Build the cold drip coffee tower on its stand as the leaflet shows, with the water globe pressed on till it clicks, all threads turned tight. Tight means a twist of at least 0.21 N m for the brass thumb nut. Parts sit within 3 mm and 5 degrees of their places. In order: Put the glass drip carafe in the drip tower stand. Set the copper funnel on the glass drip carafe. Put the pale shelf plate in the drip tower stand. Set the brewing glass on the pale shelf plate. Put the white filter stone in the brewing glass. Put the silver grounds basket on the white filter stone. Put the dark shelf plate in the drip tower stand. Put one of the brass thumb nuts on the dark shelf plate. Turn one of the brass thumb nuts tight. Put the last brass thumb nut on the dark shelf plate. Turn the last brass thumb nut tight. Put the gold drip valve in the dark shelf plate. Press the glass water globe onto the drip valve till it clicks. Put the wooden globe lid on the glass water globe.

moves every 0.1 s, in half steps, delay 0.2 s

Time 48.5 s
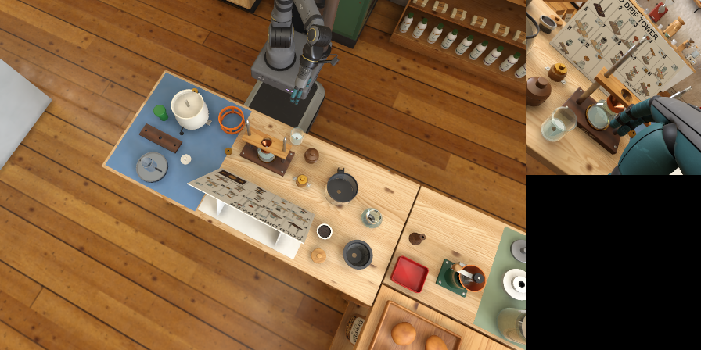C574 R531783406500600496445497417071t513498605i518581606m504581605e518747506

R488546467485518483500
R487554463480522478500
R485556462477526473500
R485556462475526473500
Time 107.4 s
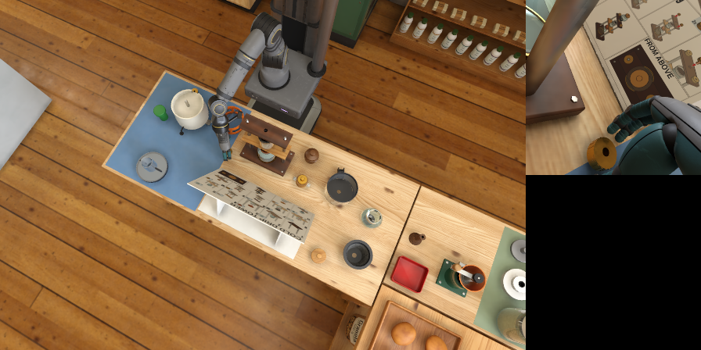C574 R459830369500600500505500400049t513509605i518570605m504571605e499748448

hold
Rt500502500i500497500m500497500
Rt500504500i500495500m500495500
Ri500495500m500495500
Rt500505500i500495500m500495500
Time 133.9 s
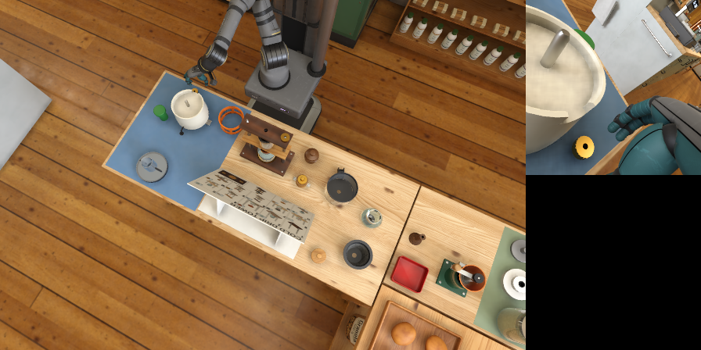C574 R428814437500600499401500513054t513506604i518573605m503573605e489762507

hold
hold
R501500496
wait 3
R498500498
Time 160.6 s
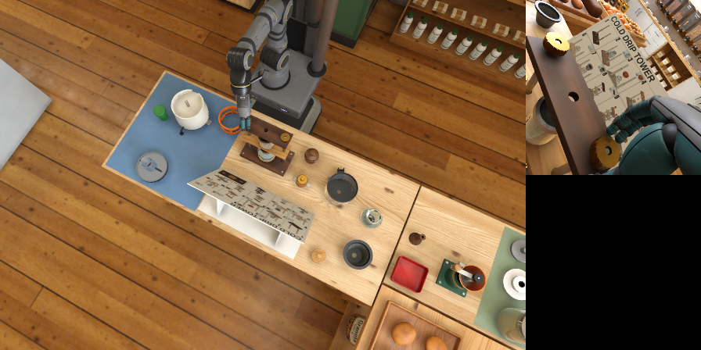C574 R483767373500600500502500400047t512510604i518569606m503570605e509745467

hold
R498500500500482500500
hold
hold
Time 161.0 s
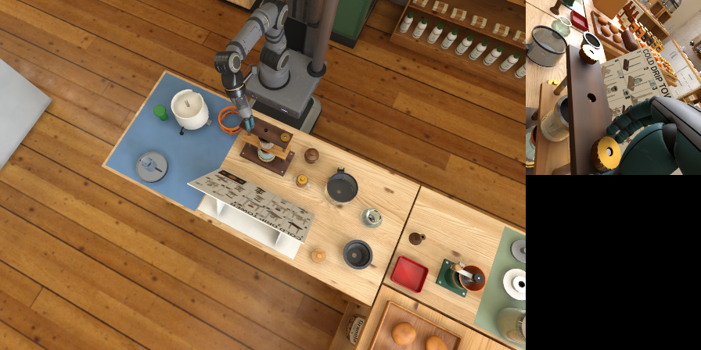C574 R483767373500600500534500406047t512510604i518569606m503570605e505745462

hold
Rt500504500i500498500m500497500
Rt500506500i500496500m500495500
Ri500495500m500495500
Rt500505500i500495500m500495500
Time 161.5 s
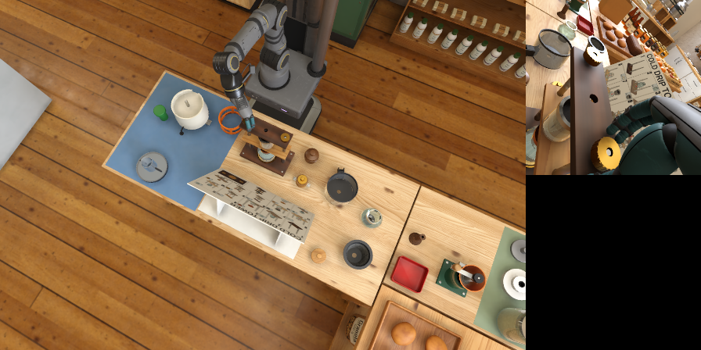C574 R483767373500600500537500407045t513511604i518568606m503568605e505745462

Rt500504500i500494500m500495500
Ri500494500m500495500
Rt500503500i500494500m500495500
Rt500504500i500494500m500495500
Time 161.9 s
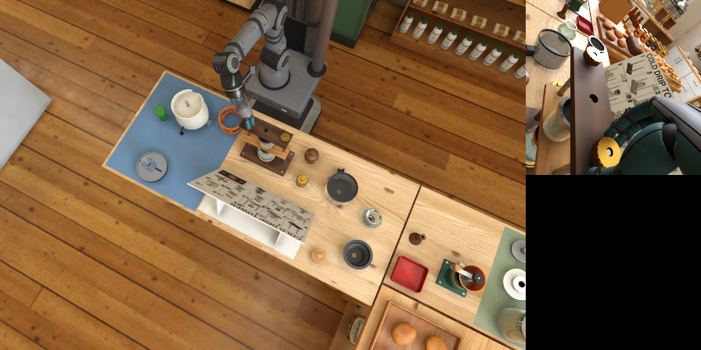C574 R483767373500600500537500407033t513517604i518562606m503562605e505745462

Ri500499500m500495500
R498500500t500504500m501500500
Rt500501500i500496499m500499499
Rt501515496i499485496m500494498
Rt503530488i499475491m500487495
Rt504535484i499473489m501486495
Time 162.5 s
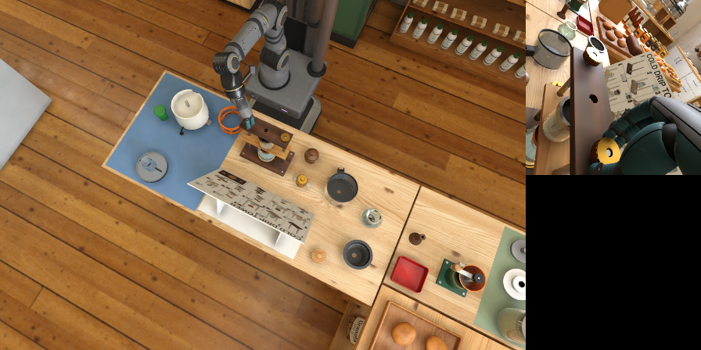C574 R483767373500600500537500407026t513520605i518559606m503558605e505745462

Rt503528488i499479492m501490496
hold
R496500499500504500500t505531486i499477491m501488496
R498500500500522500500i498477490
R498500500500542500500m500488495
R498500500500556500500t505533485i496477490m500487495
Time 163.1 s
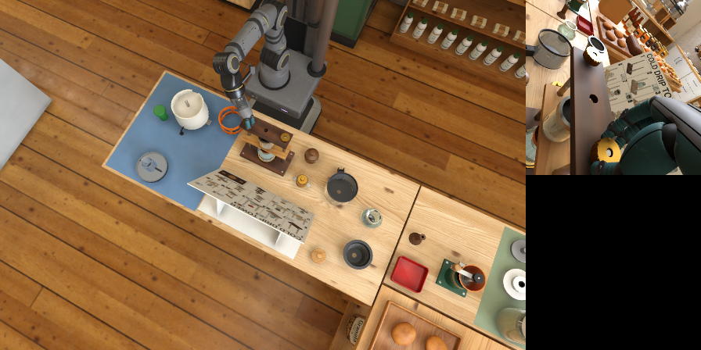C574 R483767373500600500537500407021t513522604i519556606m504557605e505745462

R498498500500564500500t506534484i491482492m500486494
R496498497498566500500t510537481i491484492m501483493
R494498497498564500500t511538480i491484492m501481492
R489498496498548500500t508538478i493481490m501477490
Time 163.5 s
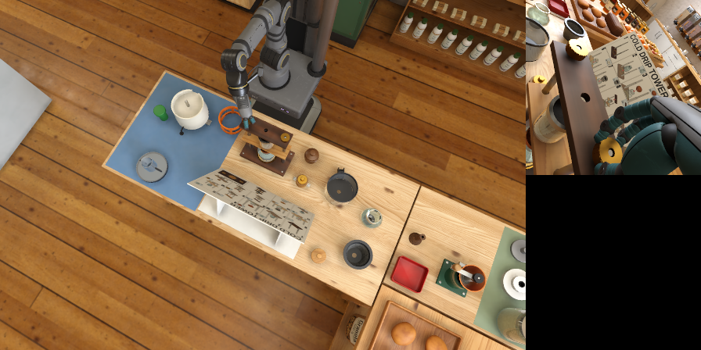C574 R484767373500600501512501401017t509523603i526547603m503559605e508745466

Rt500527484i497480490m500480493
Rt497520488i497479489m499482493
Rt497520487i498478488m499482493
R482498509t497522486i497477487m501481492
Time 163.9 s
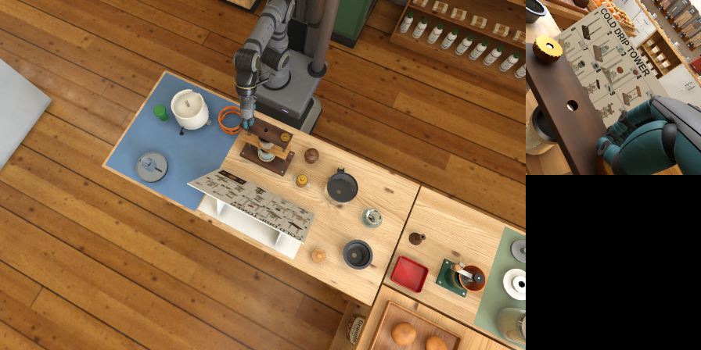C574 R485767372501600500485500401000t521541598i519546603m505555605e511745469

Rm501481492
Rt498517489i498481490m499484493
R482498511t494500500i499497498m499494497
Rt492478506i501514502m499506499
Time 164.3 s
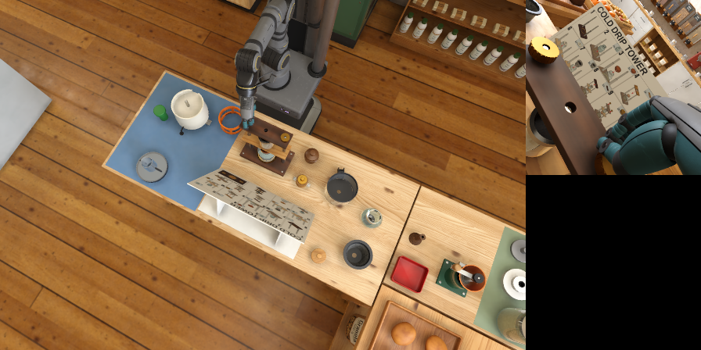C574 R485767372501600499483499401000t521543599i518544603m506554606e511745469

Rt491470506i501521502m499512499
Rt490468506i501522501m499512499
R486500510502502500500t487463505i499514500m498508500
Rt486463503i498504500m499502500
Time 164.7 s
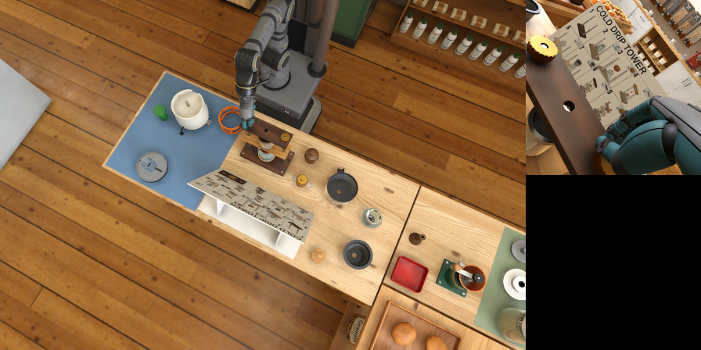C574 R484767372500600499483499401003t524541598i519555605m505559605e511745469

Rt484466500
R500500500t495494500
Rt500508501i500499500
Rt503513501
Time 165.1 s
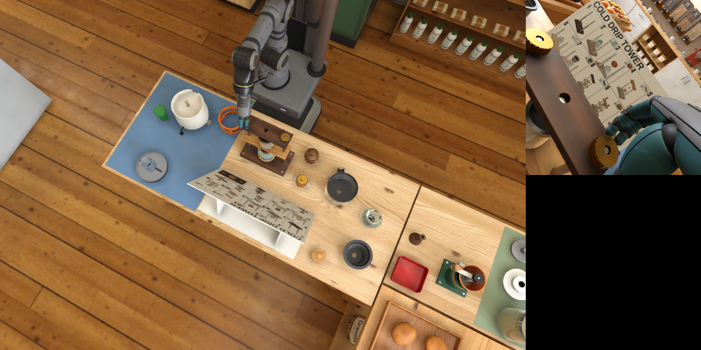C574 R483767373500600500482500402051t512503604i518567605m503566605e511745469

hold
hold
hold
R498500500500480500500t500497500i500504500m500504500
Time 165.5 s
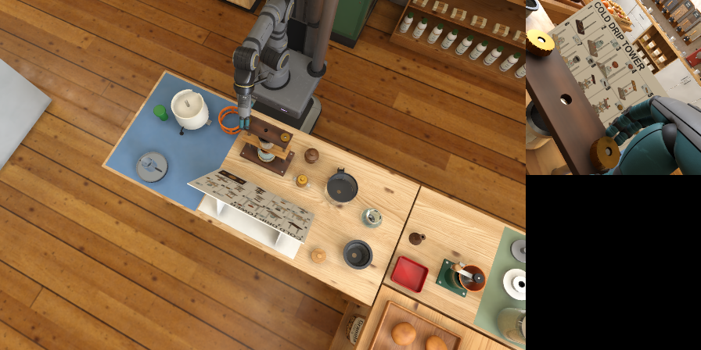C574 R483767373500600500482500402042t512511604i518566605m503566605e511745469

R496500499500458500500
R496500499500442500500i500503500
R496500497500436500500
R498500498500434500500
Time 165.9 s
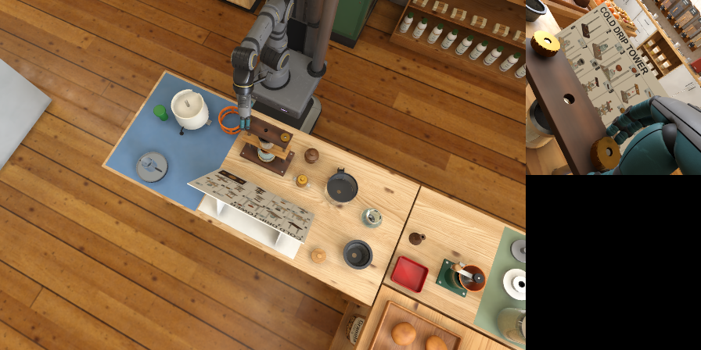C574 R483767373500600500490500400045t512511604i518569605m503568605e510745468

R498500500500436500500
R496500499500454500500
hold
R498500500500490500500
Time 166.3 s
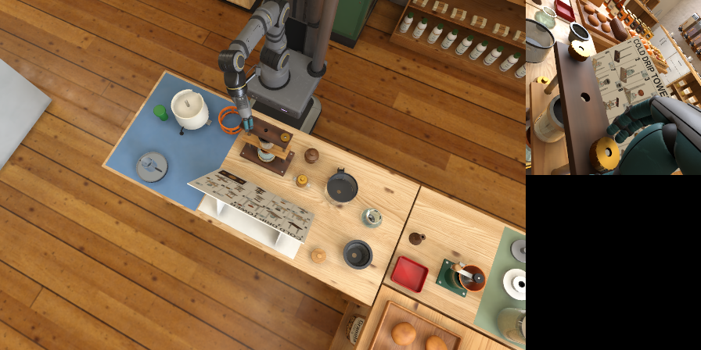C574 R483767373500600500526500403047t512510604i518569605m503570605e506745464

hold
hold
hold
Rt501506500i500495500m500495500
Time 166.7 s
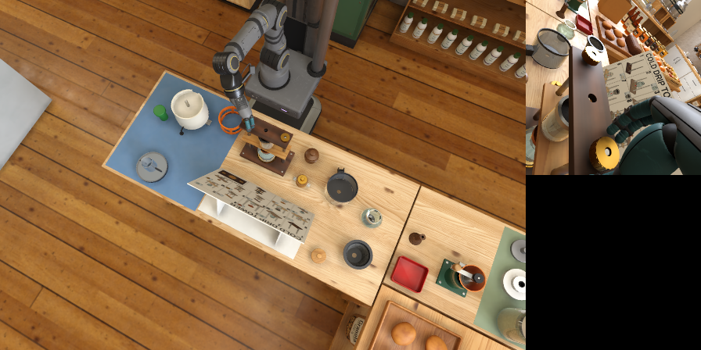C574 R483767373500600500537500407047t512510604i518569605m503570605e505745462

hold
Ri500495500m500495500
Rt500504500i500495500m500495500
Rt500503500i500495500m500495500
Rt500503500i500495500m500495500
Rt500503500i500495500m500495500
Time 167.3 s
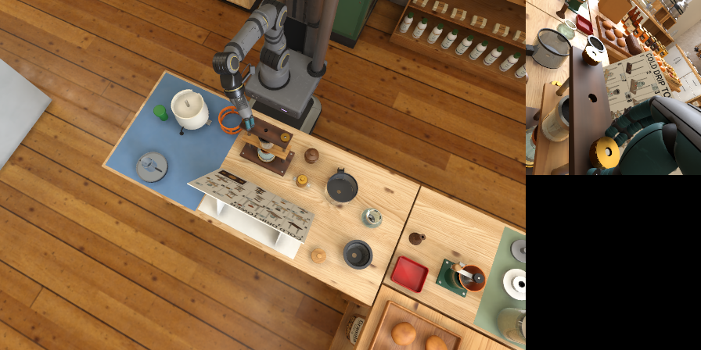C574 R483767373500600500537500407036t513515604i518564605m503564605e505745462

Rt500503500i500495500m500495500
Rt500503500i500499500m500495500
Rt500503500m500501500
Rt500499500i500498500m500499500
